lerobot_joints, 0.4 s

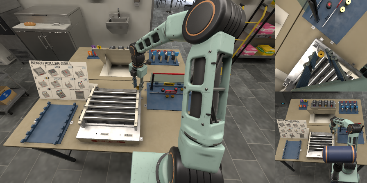R joints 6 38 34 98 -26 52 -105, 514 164 156, 0 0 -100, -60 -80 0, 38. Torso joints 441. Base. Head 3 50. Camera -3 139 715, 64 3 -76, 5 -100 0
{"j1.pos": 6.4, "j2.pos": 37.6, "j3.pos": 34.4, "j4.pos": 98.3, "j5.pos": -26.2, "j6.pos": 52.2, "j7.pos": -104.7, "grip.pos": 28, "t1.pos": 441.3, "forward.pos": 0.0, "left.pos": 0.0, "turn_left.pos": 0.0, "pan.pos": 3.0, "tilt.pos": 49.8}

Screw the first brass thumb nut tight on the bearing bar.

{"j1.pos": 12.8, "j2.pos": 40.6, "j3.pos": 43.9, "j4.pos": 98.5, "j5.pos": -34.0, "j6.pos": 54.6, "j7.pos": -141.5, "grip.pos": 28, "t1.pos": 441.3, "forward.pos": -0.1, "left.pos": 0.1, "turn_left.pos": 0.0, "pan.pos": 3.0, "tilt.pos": 49.8}
